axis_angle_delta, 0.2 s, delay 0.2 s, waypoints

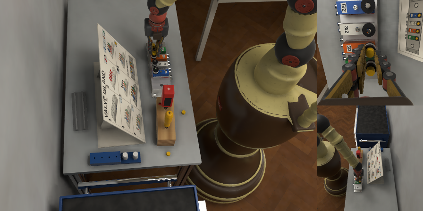R 463 -250 113, 0 0 -100, 100 0 0, 16. Base. Camera 616 617 1280, -11 -45 -89, -99 10 7

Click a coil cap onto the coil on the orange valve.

position: 0.0 0.0 0.1; rotation: 0.81 -0.34 -0.47 0.2; gripper: 2.3
base: 0.0 0.0 0.0
